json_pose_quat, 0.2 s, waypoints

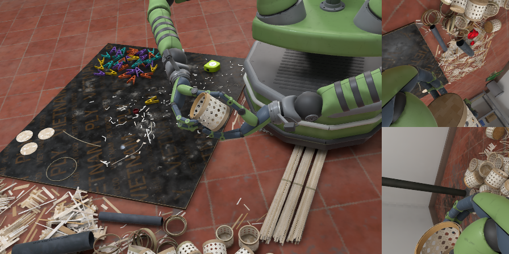R 645 -257 482, 38 92 13, 84 -28 -46, 83, tips 8 -7 146, 24 91 144, 6 92 145. L 643 -230 462, 23 -89 40, -15 37 92, 116, tips 15 24 142, 23 -106 144, 6 -107 144. Camera 1305 38 1101, -64 -34 -69, -37 92 -11
{"right": {"position": [0.645, -0.257, 0.482], "rotation": [0.556, -0.621, -0.224, -0.506], "gripper": 0.083, "thumb": [0.008, -0.007, 0.146], "index": [0.024, 0.091, 0.144], "middle": [0.006, 0.092, 0.145]}, "left": {"position": [0.643, -0.230, 0.462], "rotation": [0.826, 0.546, 0.056, 0.128], "gripper": 0.116, "thumb": [0.015, 0.024, 0.142], "index": [0.023, -0.106, 0.144], "middle": [0.006, -0.107, 0.144]}}

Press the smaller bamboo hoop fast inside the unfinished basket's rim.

{"right": {"gripper": 0.069, "thumb": [0.011, 0.024, 0.150], "index": [0.021, 0.060, 0.139], "middle": [0.006, 0.076, 0.142]}, "left": {"position": [0.646, -0.241, 0.469], "thumb": [0.015, 0.025, 0.142], "middle": [0.006, -0.106, 0.144]}}
